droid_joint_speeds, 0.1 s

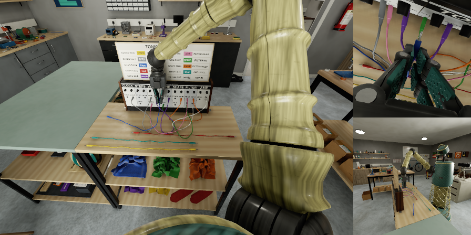R joints 144 33 10 99 -42 -53 57, 749 -405 151, 0 1 -100, -64 -77 -1, 8. Torso joints 624. Base. Head -37 40. Camera 118 -52 622, 61 -46 -65, -60 -80 0

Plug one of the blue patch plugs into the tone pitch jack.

[-0.13, 0.04, -0.01, -0.07, -0.04, 0.08, -0.04, 1.00, -0.009, 0.000, 0.000, 0.00, 0.00, 0.00]
